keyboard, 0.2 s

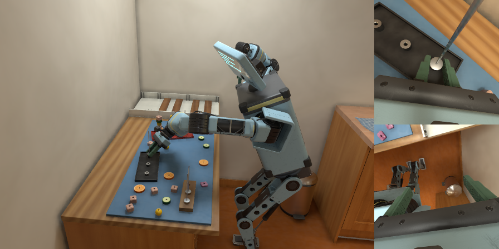R 361 566 1831, 0 100 0, 9 0 100, 110. L -185 834 1315, -65 69 -32, -45 0 90, 26. Base. Camera 1761, 1 45 89, 100 -2 0

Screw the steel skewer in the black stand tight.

L> d1 e8 x26
